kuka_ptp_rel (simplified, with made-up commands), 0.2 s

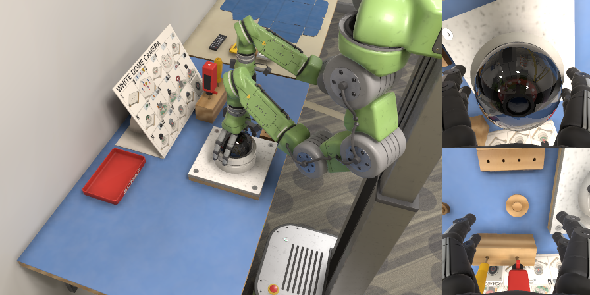R joints 0 -22 50 88 115 154 26, 418 -197 130, 0 0 -100, 2 100 0, 122, tips 18 -69 147, 18 69 147, -18 69 147, -18 -69 147. L joints -31 -27 59 72 50 -134 -28, 377 20 92, -2 1 -100, 32 95 1, 126, tips 19 82 142, 18 -82 142, -18 -82 142, -18 82 142. Torso joints 838. Base. Camera 143 904 1042, 21 -66 -72, -95 -32 2

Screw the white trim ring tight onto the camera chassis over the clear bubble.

R: GRIP(121.5)
L: PTP_REL {A1 0.34, A2 -1.85, A3 3.85, A4 -3.29, A5 -1.07, A6 2.20, A7 19.82}
